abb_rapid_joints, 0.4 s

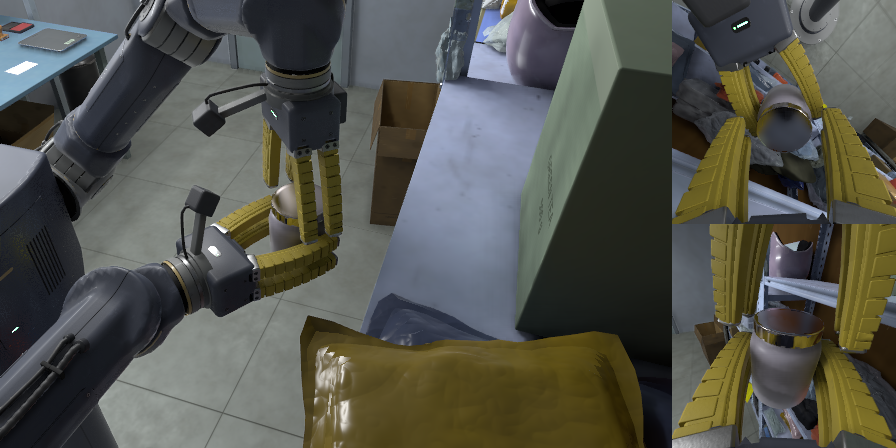R joints 114 43 -90 121 -145 30 64, 583 9 1448, 57 82 -5, 82 -57 0, 74. L joints 140 1 -116 50 -89 136 -145, 578 0 1490, 0 0 -100, -65 76 0, 89. Camera 733 -470 1888, -18 74 -65, 96 26 3
T_ROB_R: MoveAbsJ [114.4,42.8,-89.6,121.1,-145.4,29.7,64.3], vmax, fine, tool0;
T_ROB_R: g_MoveTo 73.9;
T_ROB_L: MoveAbsJ [139.9,0.6,-115.8,49.7,-88.6,135.7,-144.8], vmax, fine, tool0;
T_ROB_L: g_MoveTo 89.5;

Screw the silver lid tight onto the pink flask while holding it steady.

T_ROB_R: MoveAbsJ [114.9,43.0,-89.8,121.0,-144.7,29.5,64.0], vmax, fine, tool0;
T_ROB_R: g_MoveTo 64.6;
T_ROB_L: MoveAbsJ [144.5,3.4,-119.8,49.3,-90.0,142.2,-153.6], vmax, fine, tool0;
T_ROB_L: g_MoveTo 89.2;
